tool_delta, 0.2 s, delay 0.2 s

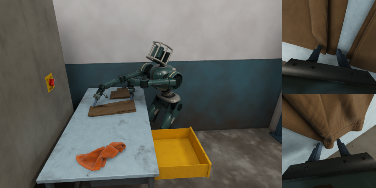R -502 852 1633, -40 77 -50, 19 -46 -86, 50. L -119 852 1791, 2 99 -13, -13 13 98, 50. Base. Camera 1686, 0 41 91, 100 1 0

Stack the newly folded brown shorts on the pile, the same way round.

R489475461510501502500 L508523474484500508500 B500500500
